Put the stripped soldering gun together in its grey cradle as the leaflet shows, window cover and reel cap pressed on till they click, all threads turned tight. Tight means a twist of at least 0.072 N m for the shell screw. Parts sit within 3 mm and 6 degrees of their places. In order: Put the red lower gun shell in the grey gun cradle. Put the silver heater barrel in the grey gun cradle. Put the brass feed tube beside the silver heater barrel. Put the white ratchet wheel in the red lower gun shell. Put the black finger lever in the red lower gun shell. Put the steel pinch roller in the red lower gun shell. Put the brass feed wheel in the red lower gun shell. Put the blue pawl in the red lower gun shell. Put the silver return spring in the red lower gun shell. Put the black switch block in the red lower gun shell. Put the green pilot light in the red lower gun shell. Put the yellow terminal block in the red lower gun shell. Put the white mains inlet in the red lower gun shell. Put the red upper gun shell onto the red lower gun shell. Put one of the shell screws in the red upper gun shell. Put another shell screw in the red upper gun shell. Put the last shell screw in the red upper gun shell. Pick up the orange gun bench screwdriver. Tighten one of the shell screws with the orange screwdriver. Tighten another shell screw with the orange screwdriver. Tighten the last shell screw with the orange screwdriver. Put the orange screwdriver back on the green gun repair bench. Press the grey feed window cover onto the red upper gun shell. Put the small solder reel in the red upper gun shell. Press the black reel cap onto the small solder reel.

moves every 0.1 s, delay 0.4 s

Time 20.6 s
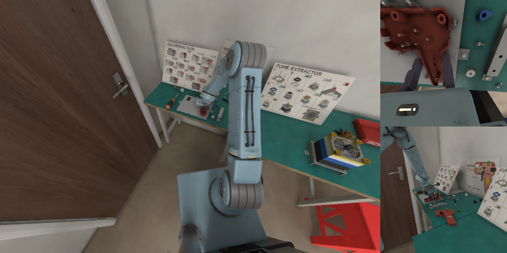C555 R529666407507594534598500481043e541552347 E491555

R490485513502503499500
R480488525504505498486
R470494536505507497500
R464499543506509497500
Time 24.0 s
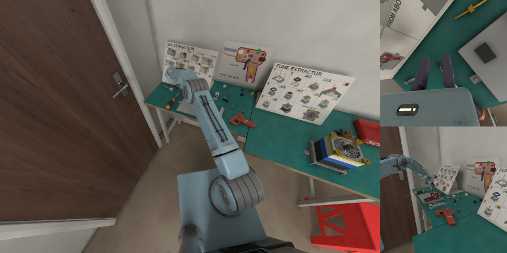C555 R488659449528589536547520414025e507589361 E491555

R499500486497532515500
R498499488496532514500e514496503
R497501491495531514500e514499503
R497500493495532514500e511500503
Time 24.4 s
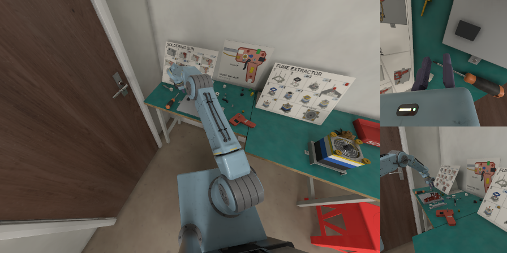C555 R488660441519596521497522403025e511585361 E491555

R495499494495533513500e509500503
R494500495494533512500
R495500497493532512500
R495500499493532512500
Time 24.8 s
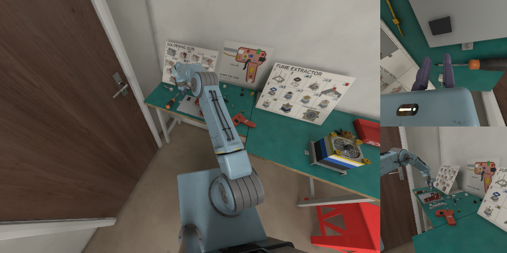C555 R487659437505599510448511415025e517583361 E491555

R494499500493531512500
R493500501492531511500
R493500502491533511500
R493499502490533511500
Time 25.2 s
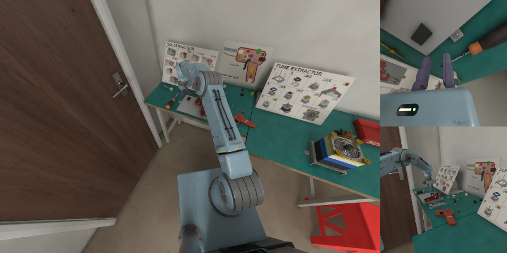C555 R485659435489599502414491450025e520584363 E491555

R493498502490532512500
R493499503490531511500
R493499504490531511500
R492498506490532512500
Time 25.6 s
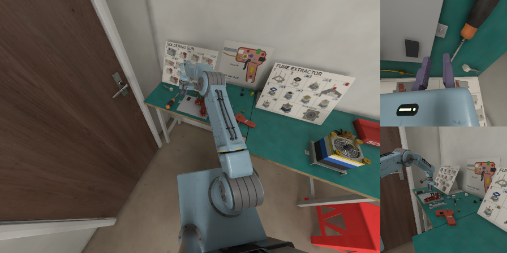C555 R482659435472596499404472498025e524585363 E491555

R492498508489531512500
R491499510489531512500
R490500512489531512500
R489498515488531513500
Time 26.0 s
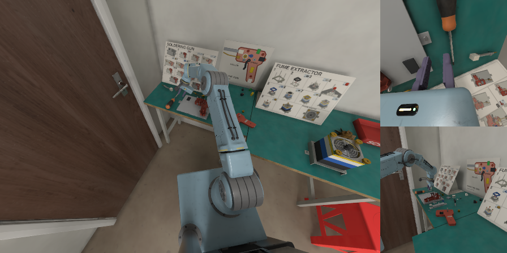C555 R479659437456590502421460546025e527584364 E491555

R488498518488531513500
R488499520489531513500
R487499522489530514500
R486499525489530515500
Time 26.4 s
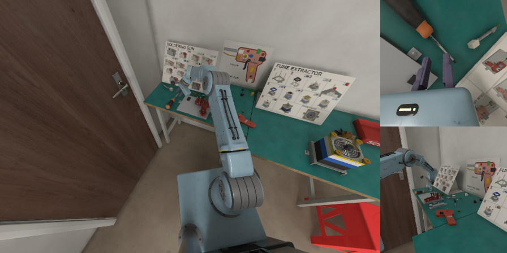C555 R475658442443581512460460582025e527586365 E491555

R486499527489530515500
R486499527490529515500
R486500526491528514500
R487502524492525513500
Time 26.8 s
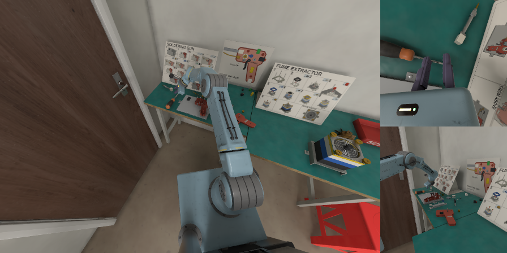C555 R469657451436572526509473596025e525592366 E491555

R492505515495515508500
R498508506498506503500
R500506501
hold
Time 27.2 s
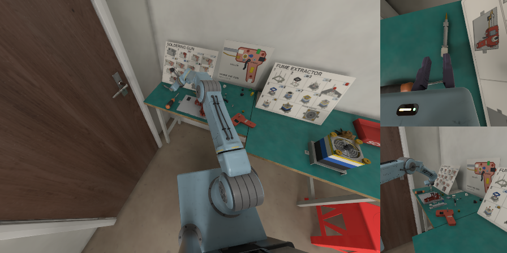C555 R463657462436563543552494585025e518600366 E491555

hold
R500500500
hold
hold
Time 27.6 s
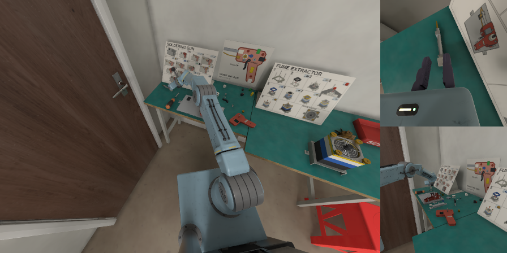C555 R462659465437561547560500580025e517604367 E491555

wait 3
R500508500
R500515500
R499515499
R499510498
hold
R500502499
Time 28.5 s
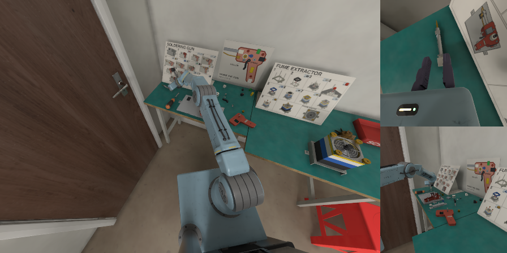C555 R462662465437562547560499580025e517606367 E491555

hold
R499500500500500500475
hold
R500500500
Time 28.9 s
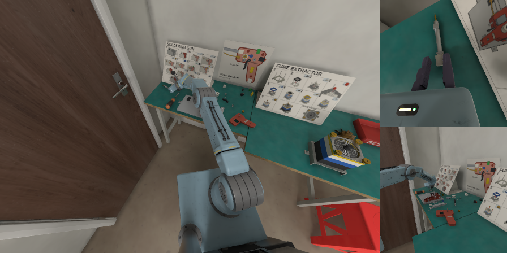C555 R462665464437561547560499580025e518607367 E491555

hold
hold
hold
hold
